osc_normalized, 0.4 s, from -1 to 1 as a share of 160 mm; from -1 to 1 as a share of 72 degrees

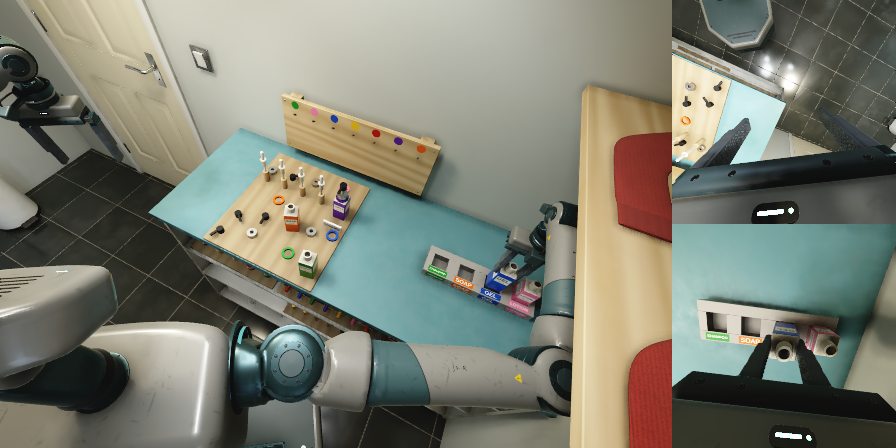R 289 -840 125, 0 0 -100, -55 -83 0, 45. L 640 288 307, 0 0 -100, 0 100 0, 128. Base. Camera -26 -279 894, 56 -9 -82, -11 -99 4

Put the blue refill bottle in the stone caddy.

[0.001, 0.006, -0.031, 0.000, 0.000, 0.000, 0.39, 0.000, 0.000, 0.000, 0.000, 0.000, 0.000, -1.00, 0.000, 0.000, 0.000]
